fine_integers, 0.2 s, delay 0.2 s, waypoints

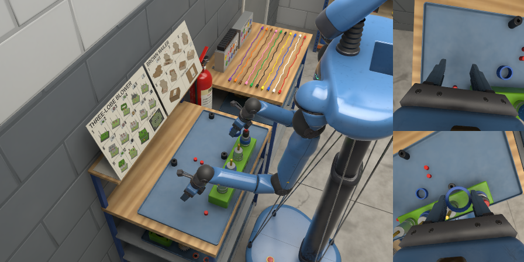R 427 -68 204, 34 -8 -94, -22 -97 0, 57. L 513 329 127, 42 -4 -91, -8 -100 0, 58. Base. Camera 41 1214 1557, 30 -63 -71, -91 -41 -2
42664,-6848,20367,30336,-3433,5533,5703,51266,32878,12723,30436,-1262,6768,5828,0,0,0

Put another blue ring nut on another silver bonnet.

38933,-1771,20493,30985,752,5572,5178,51288,32897,12787,30506,-1342,6697,5828,30,-43,3
